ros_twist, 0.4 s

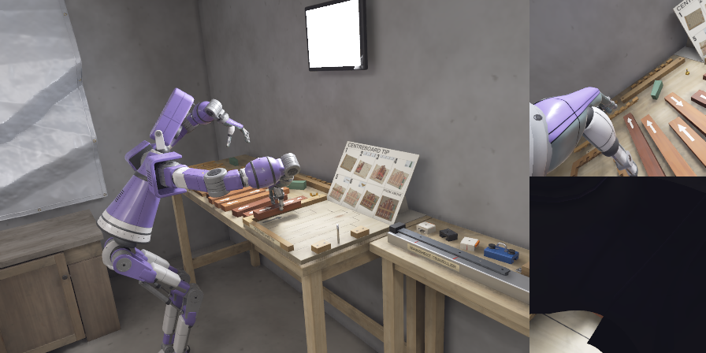R 423 -511 81, 0 0 -100, 0 100 0, 26, tips 15 19 124, 15 75 125, 6 45 62, -10 43 56. L 508 5 267, 0 0 -100, -100 0 0, 96, tips 15 12 123, 21 -106 124, 4 -106 125, -13 -107 122. Base. Camera -374 -1965 703, 44 85 -28, 87 -48 -10

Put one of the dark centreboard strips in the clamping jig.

right_twist: {linear: {x: 0.006, y: 0.002, z: -0.064}, angular: {x: 0.03, y: 0.04, z: 0.02}}
right_gripper: {position: 0.010}
right_thumb: {thumb_x: 0.000, thumb_y: 0.000, thumb_z: 0.000}
right_index: {index_x: 0.000, index_y: 0.000, index_z: 0.000}
right_middle: {middle_x: 0.000, middle_y: 0.000, middle_z: 0.000}
right_ring: {ring_x: 0.000, ring_y: 0.000, ring_z: 0.000}
left_twist: {linear: {x: 0.000, y: 0.000, z: 0.000}, angular: {x: 0.00, y: 0.00, z: 0.00}}
left_gripper: {position: 0.096}
left_thumb: {thumb_x: 0.000, thumb_y: 0.000, thumb_z: 0.000}
left_index: {index_x: 0.000, index_y: 0.000, index_z: 0.000}
left_middle: {middle_x: 0.000, middle_y: 0.000, middle_z: 0.000}
left_ring: {ring_x: 0.000, ring_y: 0.000, ring_z: 0.000}
cmd_vel: {linear: {x: 0.000, y: 0.000}, angular: {z: 0.000}}
